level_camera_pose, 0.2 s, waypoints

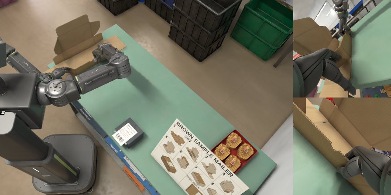R -268 1258 963, 5 100 -4, -69 6 72, 0, tips 13 32 103, 17 41 102, 5 42 103, -10 40 100, -23 43 92. L -455 1244 810, 12 96 24, -45 27 -85, 81, tips 13 11 103, 18 -89 104, 4 -89 105, -10 -89 102, -23 -88 86. Base. Camera 2084, 4 88 48, 100 -4 0
R433814491505600496431506572000t500500500i500500500m500500500r500500500l500500500 L386811453512596524455527415081t500500500i500500500m500500500r500500500l500500500 B500500500

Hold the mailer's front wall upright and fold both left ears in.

R434818490504600495431507572000t506537475i500484491m499493496r500499500 L401811463504596527484527405081i500498500m500499500r500499500l499500500
